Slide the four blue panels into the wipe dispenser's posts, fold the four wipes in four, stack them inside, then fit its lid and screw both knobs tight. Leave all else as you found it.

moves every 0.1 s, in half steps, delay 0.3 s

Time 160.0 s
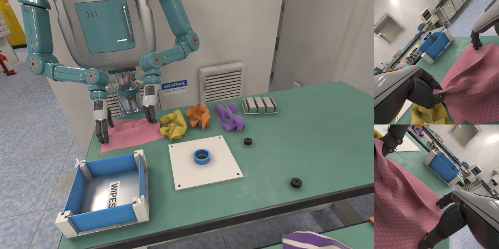C535 R408623419499600499508499400094t515492624i521601625m504601625e338563470 L455612423501600499498501600000t516461623i521446625m504446624e493563510

hold
R499506502t501502500
hold
Rt502503501
hold
hold
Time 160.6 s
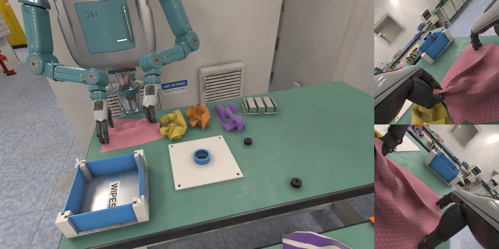C535 R408623419499600498508499400095t514491624i521601625m504601625e338563470 L455612423501600499498501600000t516461623i521446625m504446624e493563510

Rt502503501
hold
Rt502503501
Rt502504501
hold
hold
hold
hold
Rt502503501
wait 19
Rt501502501
hold
hold
hold
hold
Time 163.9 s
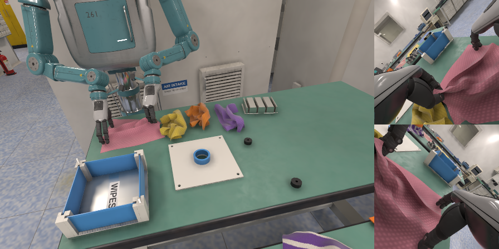C535 R408623419499600499508499400093t515493625i521601625m504601625e338563470 L455612423501600499498501600000t516461623i521446625m504446624e493563510

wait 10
Rt501501500
hold
hold
hold
Rm501500500
hold
hold
Rt501502501
hold
R499508502
hold
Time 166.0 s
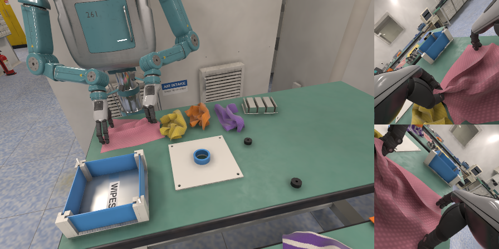C535 R408623419499600499508499400094t515492624i521601625m505601625e338563470 L455612423501600499498501600000t516461623i521446625m504446624e493563510

R499506502m499500500
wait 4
Rm500499501
R499508502
hold
Rt502502500
R498506503
hold
R497508501m500499500
hold
